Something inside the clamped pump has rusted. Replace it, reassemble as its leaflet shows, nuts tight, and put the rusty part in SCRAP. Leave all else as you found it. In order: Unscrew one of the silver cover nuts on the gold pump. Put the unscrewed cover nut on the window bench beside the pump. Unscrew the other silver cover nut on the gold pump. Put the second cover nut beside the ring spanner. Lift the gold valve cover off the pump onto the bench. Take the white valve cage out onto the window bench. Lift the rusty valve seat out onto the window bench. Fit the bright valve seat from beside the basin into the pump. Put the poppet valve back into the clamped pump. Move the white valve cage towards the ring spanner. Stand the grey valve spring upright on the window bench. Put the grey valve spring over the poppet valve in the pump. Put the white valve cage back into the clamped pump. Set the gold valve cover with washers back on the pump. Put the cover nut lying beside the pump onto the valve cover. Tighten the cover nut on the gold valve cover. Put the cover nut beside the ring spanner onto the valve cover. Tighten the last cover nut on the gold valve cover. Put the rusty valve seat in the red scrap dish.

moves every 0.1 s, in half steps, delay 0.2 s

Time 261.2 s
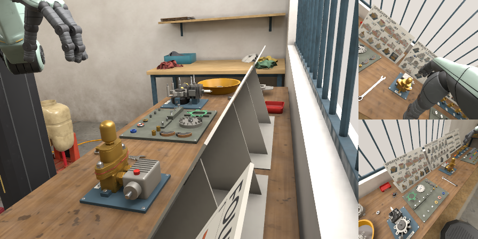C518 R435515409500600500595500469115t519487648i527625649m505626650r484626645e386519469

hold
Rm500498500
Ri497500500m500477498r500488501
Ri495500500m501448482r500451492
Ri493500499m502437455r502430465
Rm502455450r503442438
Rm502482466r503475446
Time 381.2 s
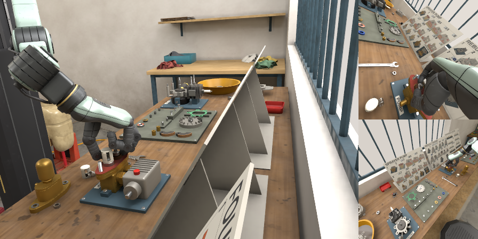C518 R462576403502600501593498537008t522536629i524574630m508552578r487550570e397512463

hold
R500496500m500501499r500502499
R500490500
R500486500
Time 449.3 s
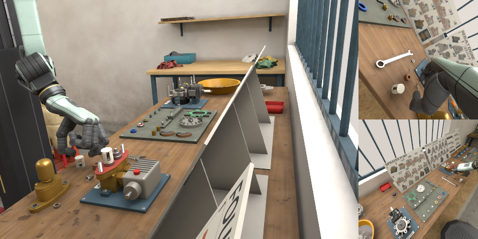C518 R435582417491592461599503485018t522530629i523583631m508552590r487548580e371536516

R516506478470522502500
R515510480473520503500
R513516486479514502500
R509520490485510500500
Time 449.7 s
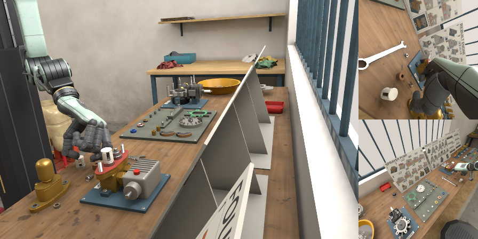C518 R438582412481582446595500468018t522530629i523583631m508552590r487548580e371537519

R505514496
hold
R500502500498500501500
hold
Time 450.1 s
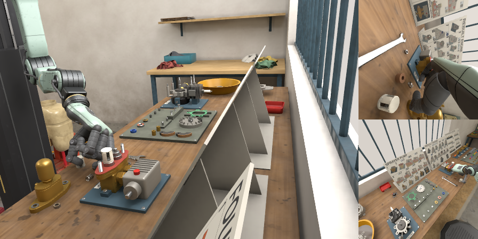C518 R440585410477577441592498462018t522530629i523583631m508552590r487548580e371537520

R500500500
hold
hold
R501508497t500502500i500498500
R502516495t500505500i501495500
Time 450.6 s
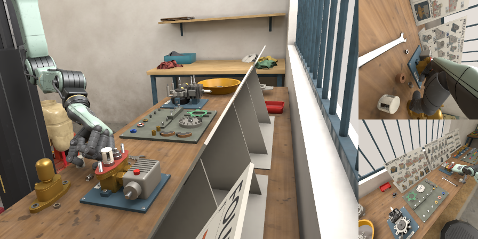C518 R440585409477577440592498462018t522530629i523583631m508552590r487548580e371537520

R502518495i501495500
R502516495500498500500i501495500
R503514497i500496500
R502512499t500501500
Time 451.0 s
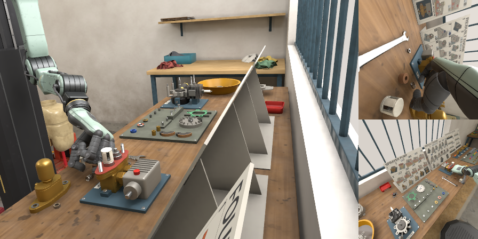C518 R440588408477577440593498462011t522535629i524577631m508552590r487548580e371537519

R502510499t500502500i500499500
R502510499t500500499i500498499m500500499
R502510499t500502498i500496498m500500497r500500497
R502508499t500501500i500501500m499500500r500499500
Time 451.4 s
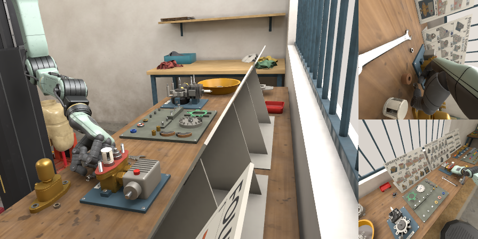C518 R441591408477577440593498462008t522536629i524575631m508552590r487548580e372536518

Rt500501500i500499500m500500501r501500500
Rt500500501i500503501r500500502
hold
hold
Ri499502501
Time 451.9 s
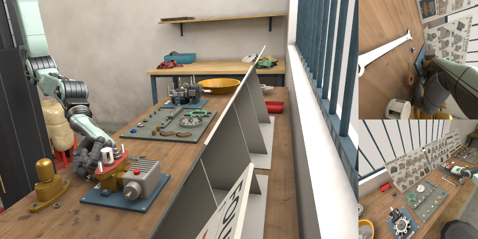C518 R441592408478577440593497462007t522537629i524574630m508552589r487548580e372536518

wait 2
R502502499t500504500i500497500
Rt500505500i501495500
hold
Rt500503500i501495500
Rt500502500i501495500
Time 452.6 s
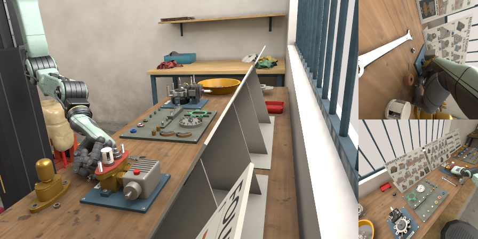C518 R441592408478577440593497462001t522542629i524572631m508552589r487548580e372536518

R498504501t500499500i500497500
Rt500500499i500498499r500500499
Rt501503497i501497497m500500497r500500497
Rt501505497i501496497m500500496r500500496
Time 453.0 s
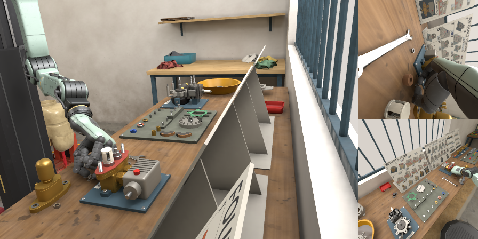C518 R441592408478577440593497462000t522541629i524569631m508552589r487548580e372536518

Rt501506498i501496498m500500496r500500496
Rt500505498m500500496r500500496
Rm500500496r500500497
Ri501495498m500500496r500500497
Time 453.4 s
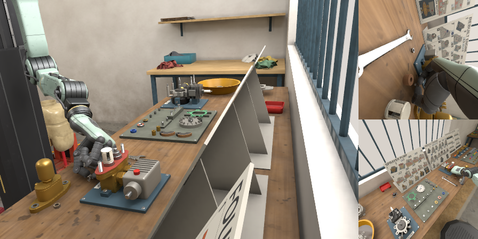C518 R441592408478577440593497462000t522542628i524569630m508552584r487548575e372536518

Rm500500496r500501497
hold
Rm500500496r500501497
R498500501
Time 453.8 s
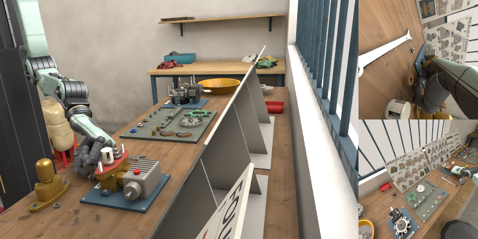C518 R441592408478577440593497462000t522542628i524569630m508552579r487549571e372536518

R496492502
R496484502506500499500i501496498m500502499r500502498
R495482504515500494500t500503499i500498499m500501500r500502499
R495488504522500490500t500502499m500500502r500500501
